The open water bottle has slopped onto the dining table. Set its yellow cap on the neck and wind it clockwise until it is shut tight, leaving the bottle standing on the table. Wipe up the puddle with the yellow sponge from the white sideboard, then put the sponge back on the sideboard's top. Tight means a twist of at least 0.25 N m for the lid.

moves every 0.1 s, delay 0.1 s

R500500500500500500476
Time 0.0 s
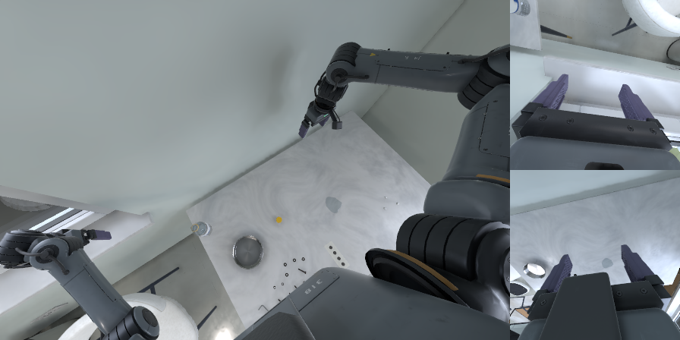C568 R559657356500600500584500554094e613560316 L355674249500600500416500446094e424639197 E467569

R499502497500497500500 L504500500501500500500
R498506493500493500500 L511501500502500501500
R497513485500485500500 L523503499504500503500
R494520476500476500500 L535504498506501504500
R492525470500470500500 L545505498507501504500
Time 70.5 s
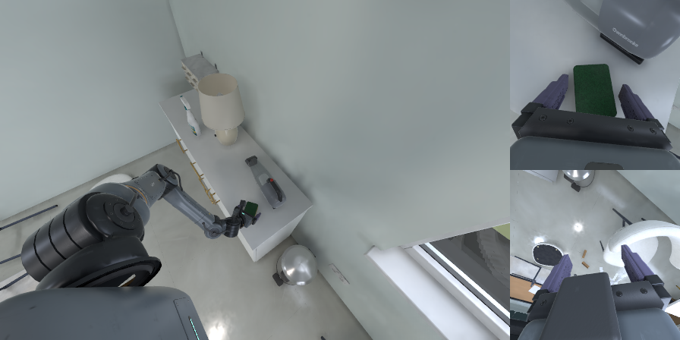C557 R569678190500600500597501475094e586574127 L496733336539570560584500446094e421630323 E554557

L498491498
L497480495
L495467491
L492458488
L490453486e489480513
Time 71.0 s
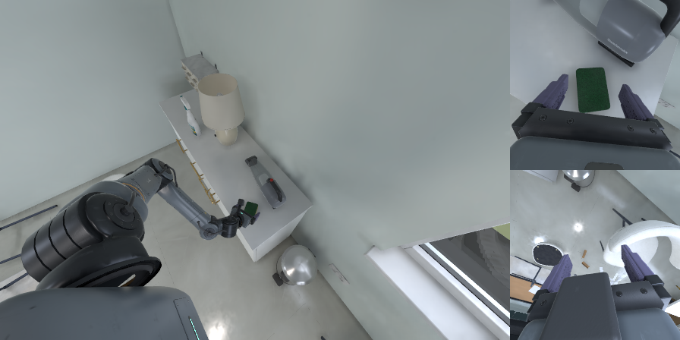C557 R569678190500600500597501475094e586574127 L493719332539571559584500446094e416623328 E554557

L491454486
L492458487
L493468489
L496480493
L498490497
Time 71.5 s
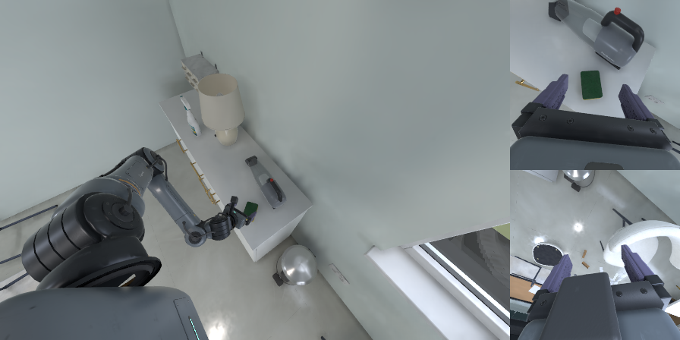C557 R569678190499600500597501475094e586574127 L489700326539571559584500446094e412617331 E554557

hold
hold
hold
hold
hold
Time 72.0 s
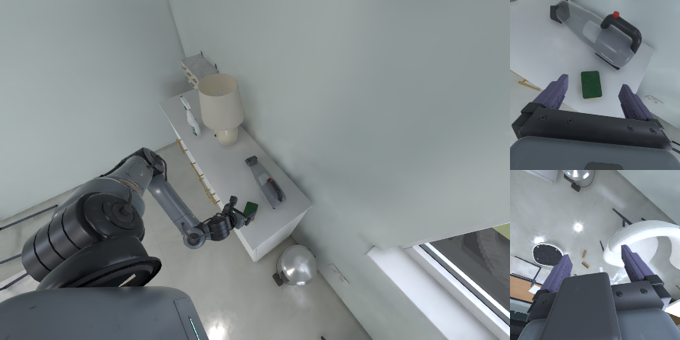C557 R569678190500600500597501475094e586574127 L489699326539570560584500446094e412618331 E554557

hold
hold
hold
hold
hold
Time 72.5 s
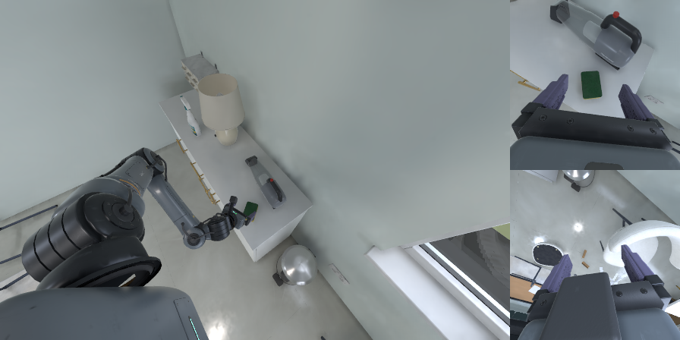C557 R569678190500600500597501475094e586574127 L489699326539570560584500446094e412618331 E554557

hold
hold
hold
hold
hold
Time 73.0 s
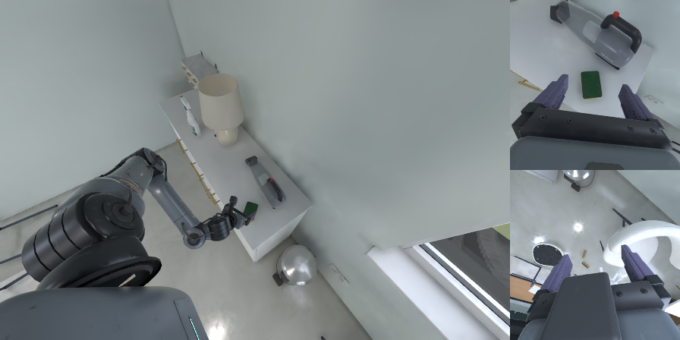C557 R569678190500600500597501475094e586574127 L489699326539570560584500446094e412618331 E554557

hold
hold
hold
hold
hold
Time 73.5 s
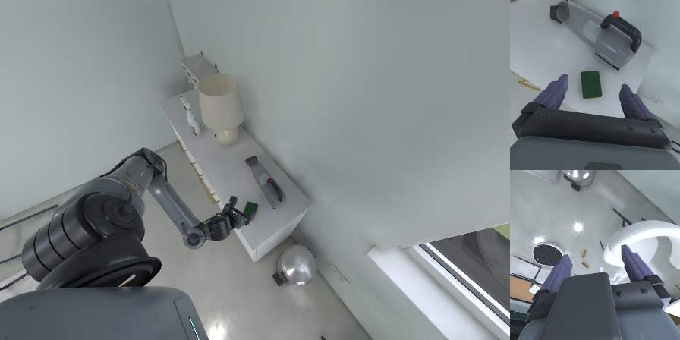C557 R569678190500600500597501475094e586574127 L489699326539570560584500446094e412618331 E554557

done
